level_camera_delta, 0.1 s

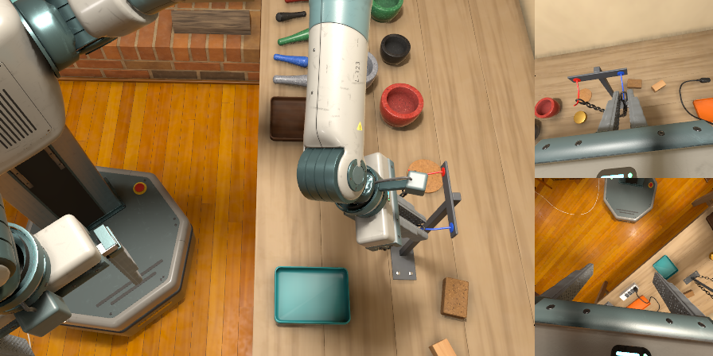R -205 572 96, 0 100 0, 79 0 61, 128. L 254 755 259, 64 77 -1, -2 0 -100, 16. Camera 1862, 1 91 42, 100 -1 0

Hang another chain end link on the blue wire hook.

R500500500500500500500 L500500500500500500523
